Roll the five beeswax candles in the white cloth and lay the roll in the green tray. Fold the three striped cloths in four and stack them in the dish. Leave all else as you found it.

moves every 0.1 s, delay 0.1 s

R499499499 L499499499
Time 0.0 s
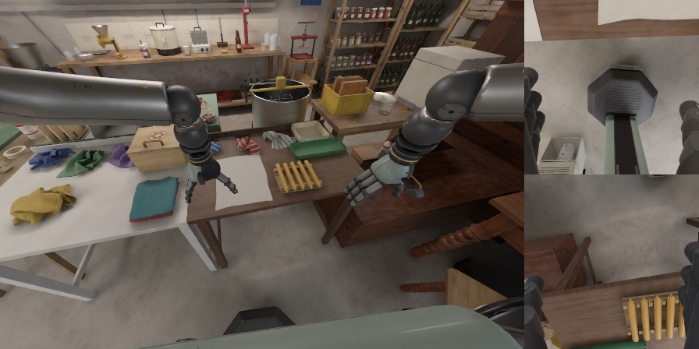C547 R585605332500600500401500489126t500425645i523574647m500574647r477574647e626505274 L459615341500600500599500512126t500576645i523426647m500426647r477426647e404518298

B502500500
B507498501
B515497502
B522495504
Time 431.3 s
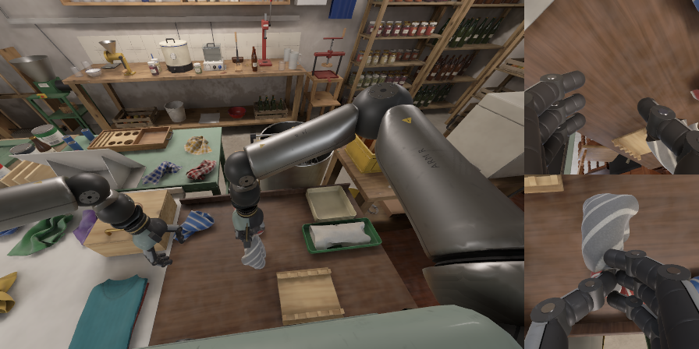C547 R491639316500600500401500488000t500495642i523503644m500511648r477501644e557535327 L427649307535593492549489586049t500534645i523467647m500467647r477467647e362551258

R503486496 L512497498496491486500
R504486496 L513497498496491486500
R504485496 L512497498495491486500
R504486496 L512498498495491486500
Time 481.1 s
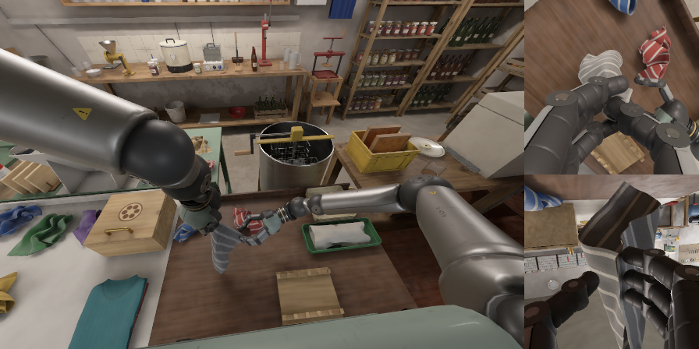C547 R483655323409524465536500407023t500479645i523519647m500519646r477519647e599583313 L466605310490597522555488582000t500504644i523506644m500491650r477504644e413493284

R498501498
hold
hold
hold
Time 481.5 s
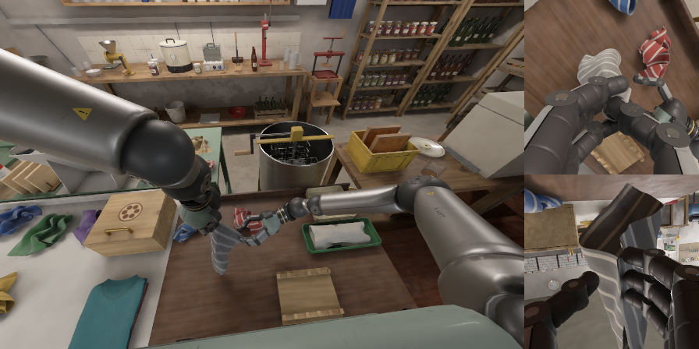C547 R483655323409524465536499407023t500479645i523519647m500519646r477519647e598584313 L466605310490597522555488582000t500504644i523506644m500491650r477504644e413493284

hold
Rt500503500i500496500m500497500r500496500
Rt500505500i500495500m500496500r500495500
Ri500495500m500496500r500494500
Rt500505500i500494500m500496500r500494500
Rt500505500i500495500m500496500r500494500
Ri500494500m500496500r500494500
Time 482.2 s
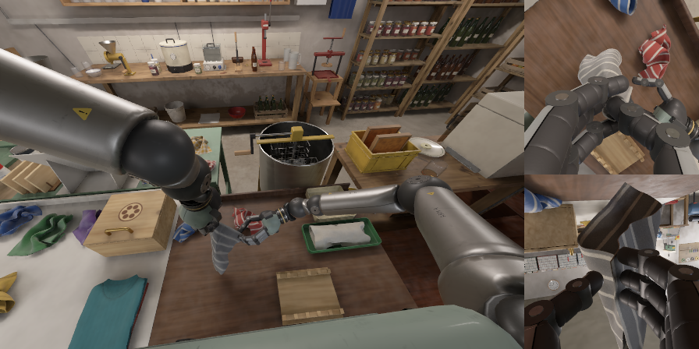C547 R483655323409524465536499407013t500484645i523513647m500515646r477512647e598584313 L466605310490597522555488582000t500504644i523506644m500491650r477504644e413493284

Rt500505500i500494500m500495500r500494500
Rt500505500i500494499m500495500r500494499
Ri500494499m500495500r500494499
Rt500505500i500494500m500495500r500494500
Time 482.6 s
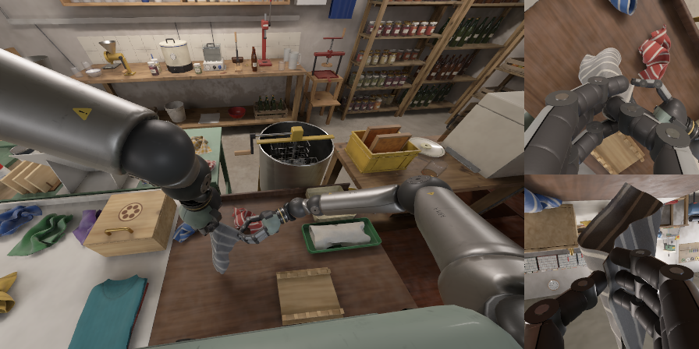C547 R483655323409524465536499407003t500489645i523506647m500510646r477506647e598584313 L466605310490597522555488582000t500504644i523506644m500491650r477504644e413493284

Rt500505500m500495500
Rt500505500i500496500m500494500
Rt500506500
Rt500504498m500496498r500498499
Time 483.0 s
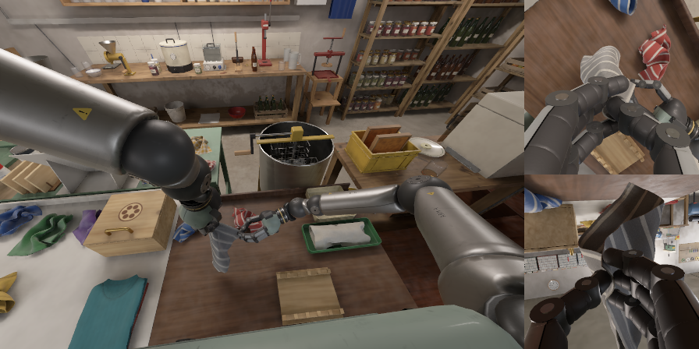C547 R483655323409524465536499407000t500490646i523501647m500508648r477501647e598584313 L466605310490597522555488582000t500504644i523506644m500491650r477504644e413493284

Rt500509496i500497499m500493497r500496498
Rt500513494i500495498m500491496r500494498
Rt500514493i500495497m500490496r500494497
Ri500496498
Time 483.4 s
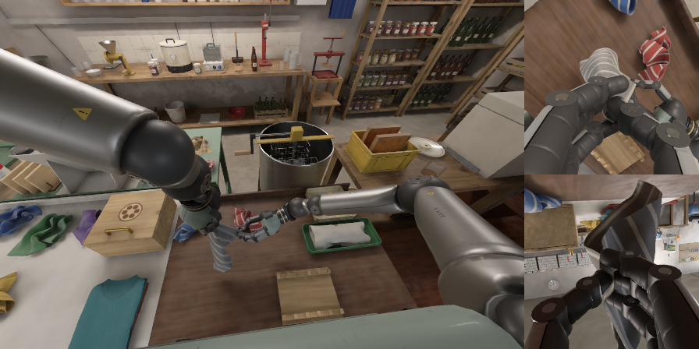C547 R483655323409524465536499407000t500491646i523498645m500509648r477499646e598584313 L466605310490597522555488582000t500504644i523506644m500491650r477504644e413493284

hold
Rm500489496
hold
hold
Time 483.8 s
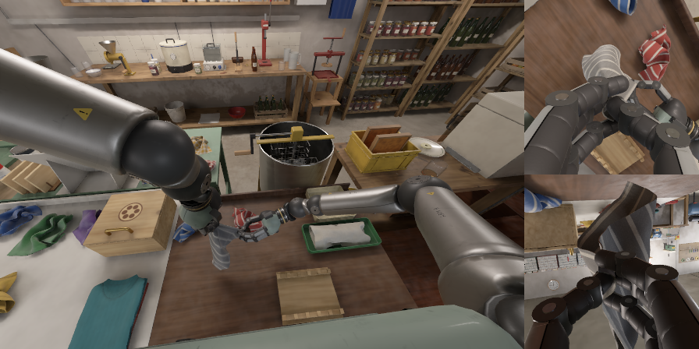C547 R483655323409524465536499407000t500492646i523495644m500509648r477497645e598584313 L466605310490597522555488582000t500504644i523506644m500491650r477504644e414493284

hold
hold
hold
hold
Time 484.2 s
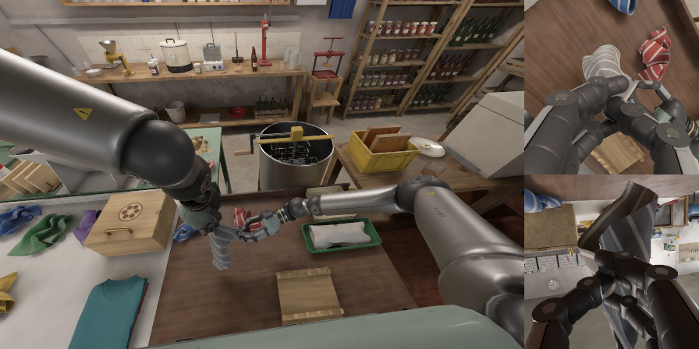C547 R483655323409524465536499407000t500492646i523495644m500509648r477497645e598584313 L466605310490597522555488582000t500504644i523506644m500491650r477504644e414493284

hold
R500499499 L499499498
R502498499501501499500 L498499498500499499500
R504496499501501496500 L496500499499498499500
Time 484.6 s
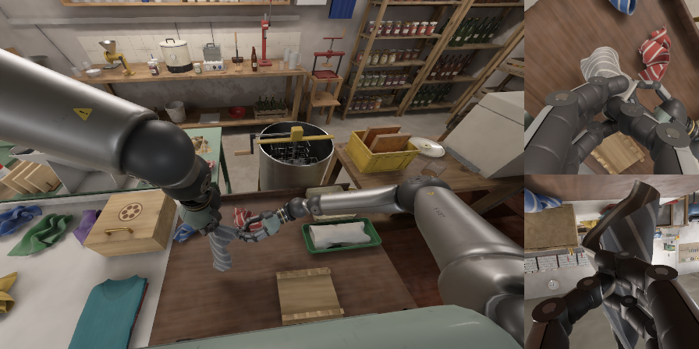C547 R483655323409524465536499407000t500492646i523495644m500509648r477497645e599583313 L465605310490597522555488582000t500504644i523506644m500491650r477504644e413493284

R506494500502501493500 L494501500498496498500
R507492500502502491500 L492502500498494497500
R508490500502502489500 L489504500498493496500
R509488500503502488500r500498499e509472503 L489504501498493496500
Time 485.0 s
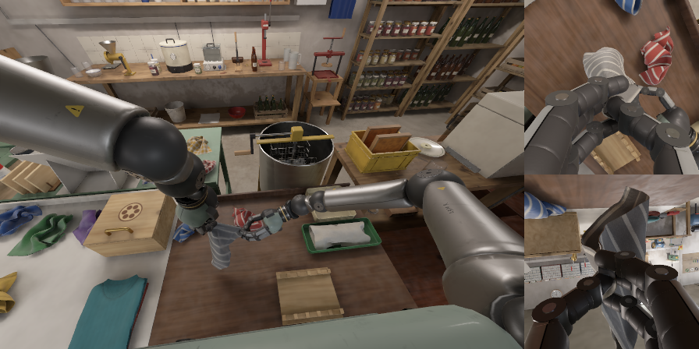C547 R486653324412535469533498406000t500492646i523495644m500509648r477496645e603575314 L463606311492598518549488586000t500504644i523506644m500491650r477504644e407495283

R510487500504503487500e508470503 L489505501498492496500
R510487500503503487500 L490505501498492496500
R509487499503502487500 L490505501497492495500
R508487499503502488500 L491506502497492495500e484509495
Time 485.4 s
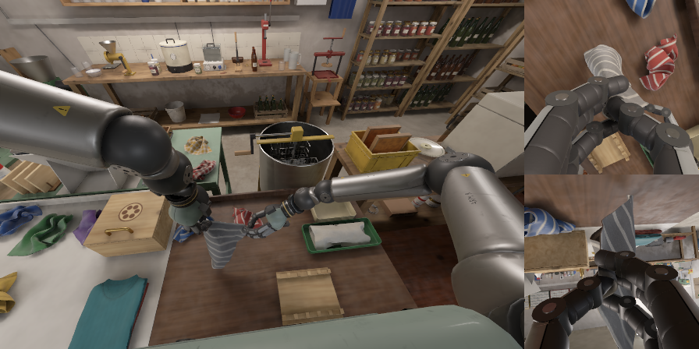C547 R490648324419553474528497404000t500493645i523495644m500510648r477495644e606563314 L458609312497599514537488592000t500504644i523506644m500491650r477504644e399500282

R506486499503502488500 L491506502498492496500e487508496
R506486500503502487500 L492506501498493496500e485511498
R506486499503502487500 L492506501498493496500e482518500
R506485499503502487500 L492507502498492496500e480523501
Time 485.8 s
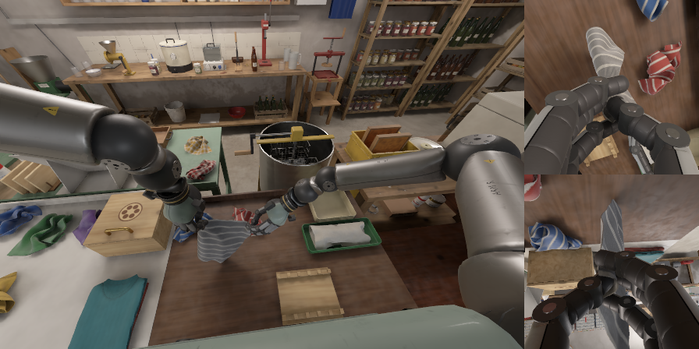C547 R494643324430569480524497403000t500493645i523495644m500510648r477495644e606552315 L454612313502599510525490596000t500504644i523506644m500491650r477504644e392505281

R505485499502502488500 L493507502498492495500
R504484499503503488500 L494508502497492495500
R505485498503503487500 L494508502497492496500
R505485498503502487500 L495508502498492496500
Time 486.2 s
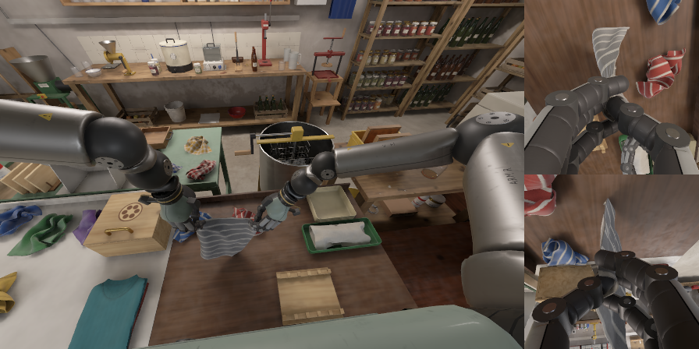C547 R497637324444582486520497402000t500493645i523495644m500510649r477495644e602542317 L452616314508599506513492599000t500504644i523506644m500491650r477504644e385512279

R503485498503502487500 L496508502498493496500
R502484498503502487500e476472506 L496508503498493496500e488517499
R502484499503502487500 L495509503498492495500e486523498
R502485499503503488500 L496509502498492495500e489520498
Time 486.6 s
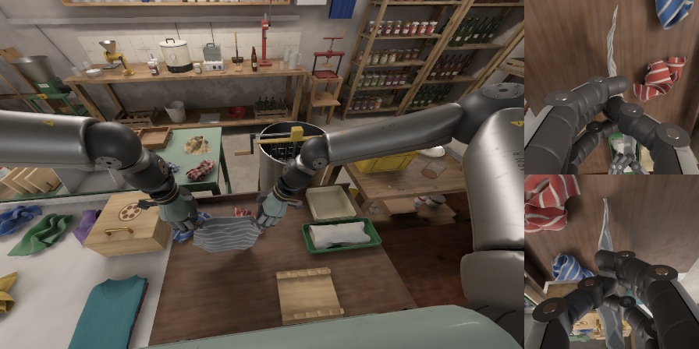C547 R499631324460592492516498401000t500493645i523495644m500510649r477495644e593530319 L450620316514599504501495600000t500504644i523506644m500491650r477504644e380520278

R501486498503503489500 L497508502498493496500
R502488497502502490500 L499506502498494497500
R502490498501501492500 L500505501498495498500
R501493499501501495500 L500503500499497498500
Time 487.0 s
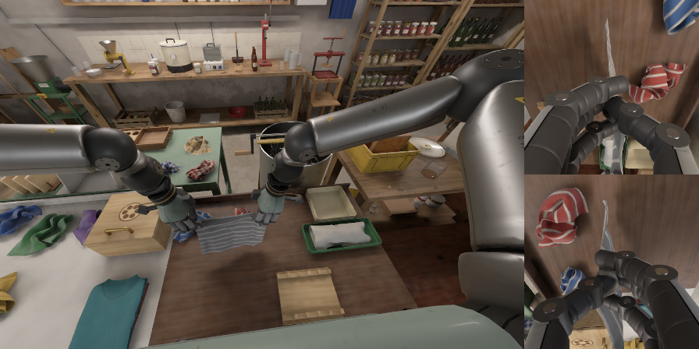C547 R500625324476597497512500401000t500494645i523495644m500510649r477495644e584522320 L449623317519598503490499600000t500504644i523506644m500491650r477504644e378524277

R501497499501500497500
hold
R501499499
hold
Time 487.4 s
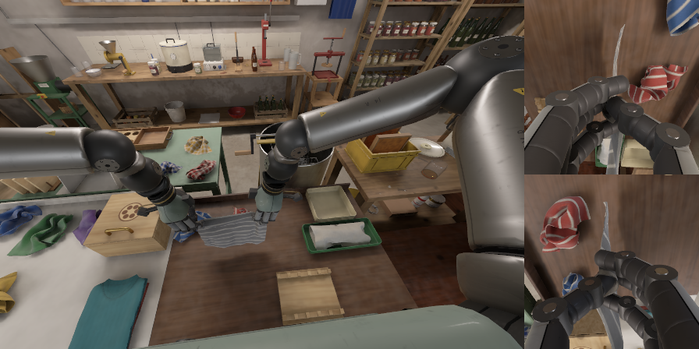C547 R500624324479598498512500401000t500494645i523495644m500510649r477495644e582521320 L448624317521598502489500599000t500504644i523506644m500491650r477504644e377525277

hold
hold
L501499499
R502500499 L502499499
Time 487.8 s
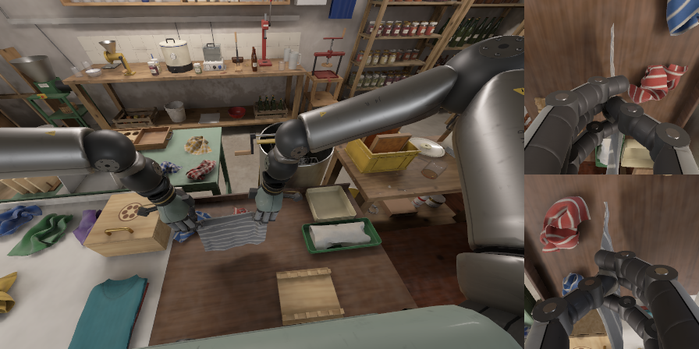C547 R500624324479598498512500401000t500494645i523495644m500510649r477495644e582521320 L448624317521598503489500599000t500504644i523506644m500491650r477504644e377525277

hold
hold
hold
hold
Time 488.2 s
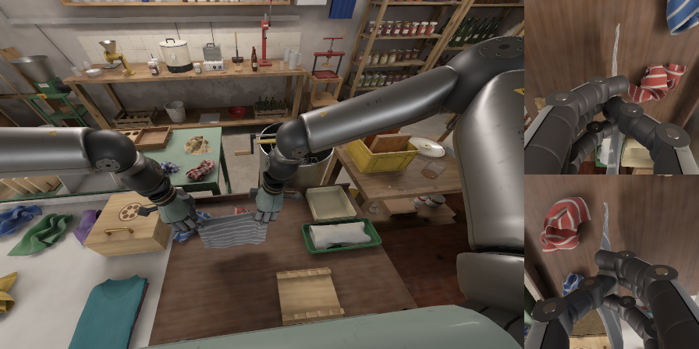C547 R500624324479598498512500401000t500494645i523495644m500510649r477495644e582521320 L449624317521598503489500599000t500504644i523506644m500491650r477504644e377525277

hold
hold
hold
hold
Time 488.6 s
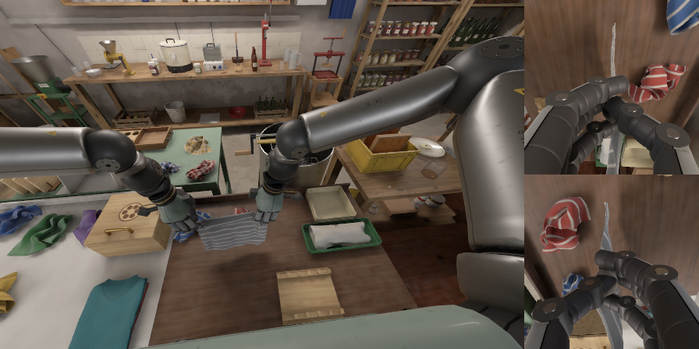C547 R500624324479598498512500401000t500494645i523495644m500510649r477495644e583521320 L449624317521598503489500599000t500504644i523506644m500491650r477504644e377525277

hold
hold
hold
hold
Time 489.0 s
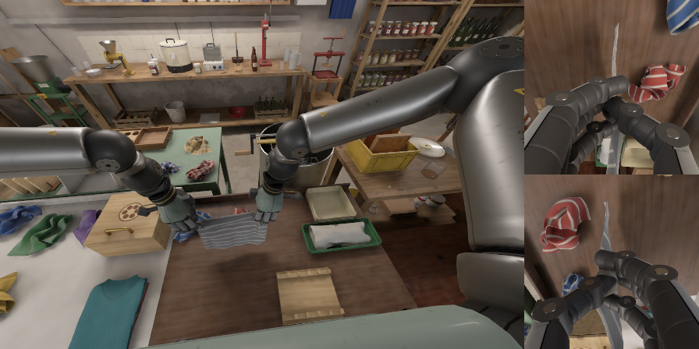C547 R500624324479598498512500401000t500494645i523495644m500510649r477495644e583521320 L449624317521598503489500599000t500504644i523506644m500491650r477504644e377525277

hold
hold
hold
hold
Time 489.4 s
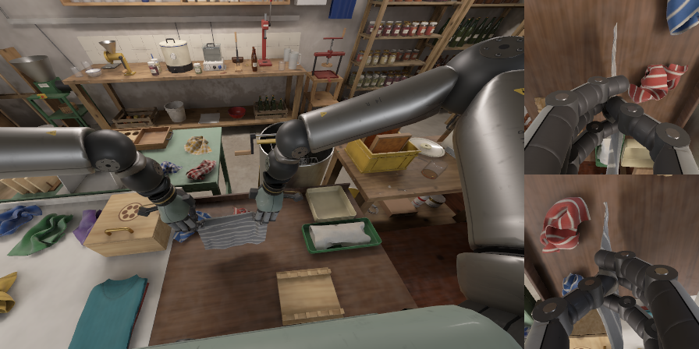C547 R500624324479598498512500401000t500494645i523495644m500510649r477495644e583521320 L449624317521598503489500599000t500504644i523506644m500491650r477504644e377525277

hold
R500501501 L501502501
R500504503 L500505504500499500500
R499508505 L500509506
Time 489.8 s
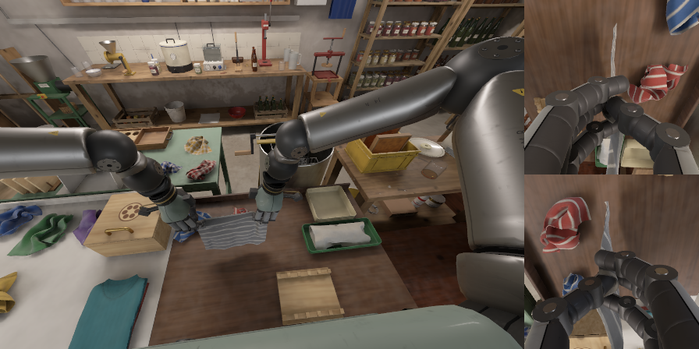C547 R500625325479598498512501401000t500494645i523495644m500510649r477495644e582522320 L448625319521598503488500599000t500504644i523506644m500491650r477504644e377525278

R499511506 L500512506
R499516503 L500516503
R499519500 L501519499
R501519495500500500500 L501519495
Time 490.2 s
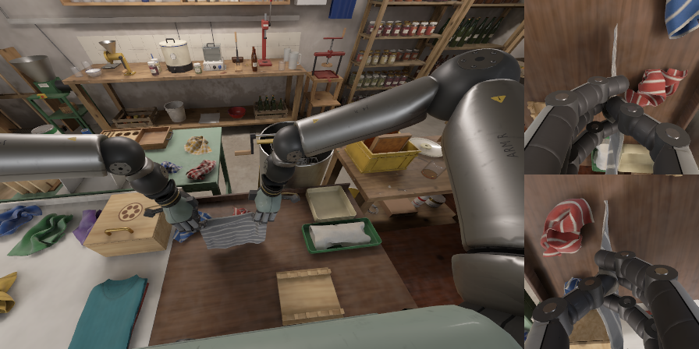C547 R499632326479598498512500401000t500494645i523495644m500510649r477495644e580526322 L448632320521598502488500599000t500504644i523506644m500491650r477504644e378529281

R502519491e496510504 L502518492
R502519489 L502518489e499518504
R502517488 L502517488e498519503
R502517486 L502517486
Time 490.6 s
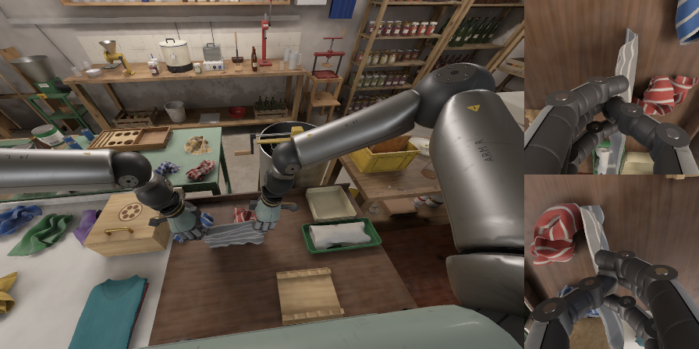C547 R500641323479598498512500401000t500494645i523495644m500510649r477495644e578531324 L449641317521598502488500599000t500504644i523506644m500491650r477504644e377536282

R502516485 L502516485
R503516485 L502515484
R503515485 L503514485e498515500
R502515484 L503515485e497521499
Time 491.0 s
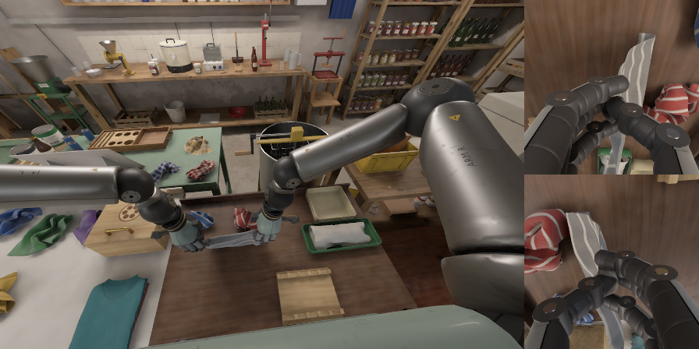C547 R500648316479598498512500401000t500494645i523495644m500510649r477495644e577537325 L450648310521598503488500599000t500504644i523506644m500491650r477504644e376542282

R502514485 L502515485e498519499
R502515484 L502515485
R502516484 L502514485
R503516485 L502515484
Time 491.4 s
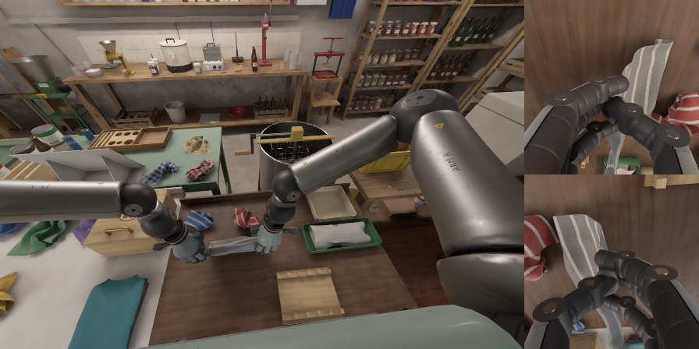C547 R501655310479598498512500401000t500494645i523495644m500510649r477495644e576542327 L450655304521598503488500599000t500504644i523506644m500491650r477504644e375548281

R503515485 L502515484
R503514484 L503514484e498515498
R503514483 L503514483e496520495
R502513482501500500500 L502513482501500500500
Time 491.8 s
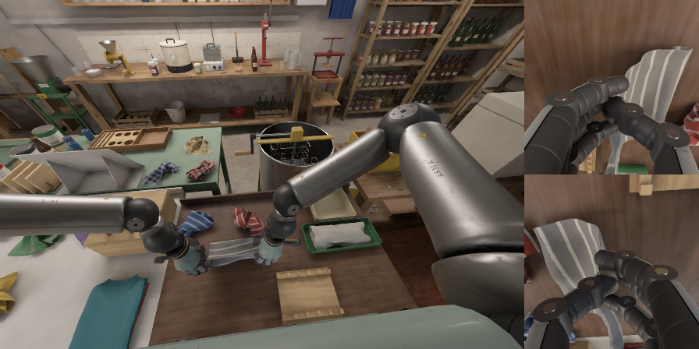C547 R502662304479598498512500401000t500494645i523495644m500510649r477495644e574549327 L451663297521598503488500599000t500504644i523506644m500491650r477504644e374556280

R502512480502500500500 L502511481502500500500
R503510480e497516501 L503509481502500500500
R504510479502500501500e502522499 L503510480502500500500
R503510480502500501500e500522499 L504510480502500500500e497516492
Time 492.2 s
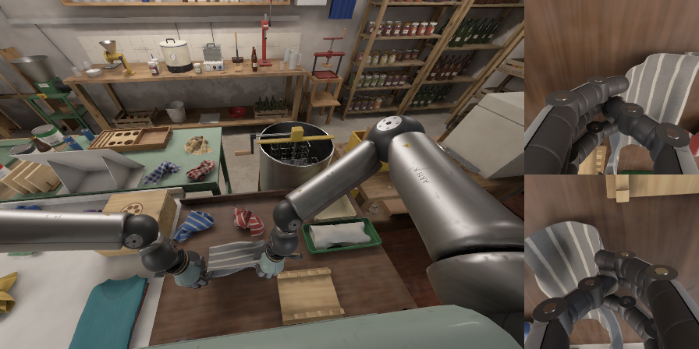C547 R503667295479598500512503401000t500494645i523495644m500510649r477495644e572556328 L452667289520598505488497599000t500504644i523506644m500491650r477504644e373561278

R503510481502500500500e495518499 L504510480502499501500e495520491
R502510481502500500500 L503509481502500501500e497518491
R503510480502500500500 L502510481502500500500e498513492
R503510479502500500500e496522497 L503510480502500500500e497512493
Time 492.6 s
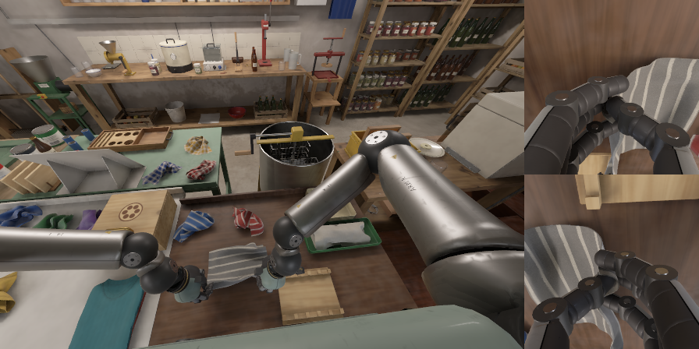C547 R504672287479598503512506401000t500494645i523495644m500510649r477495644e569564327 L453672281520598508488494599000t500504644i523506644m500491650r477504644e371568274

R503510480502500500500e501528495 L503509480502500500500e497516488
R503510480502500500500e499525495 L503509480502500500500e495519484
R503509481e494518496 L503509480e496516485
R502508481 L503508482
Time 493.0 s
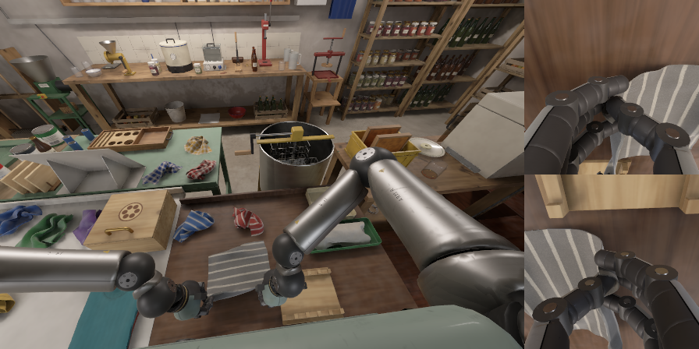C547 R505676279478597505512508401000t500494645i523495644m500510649r477495644e567574326 L454676273519598510488492599000t500504644i523506644m500491650r477504644e369575268

R502506484e500517495 L502506485
R502504488e506517494 L502504488
R502503491e506514495 L502503491
R502502495 L502501495
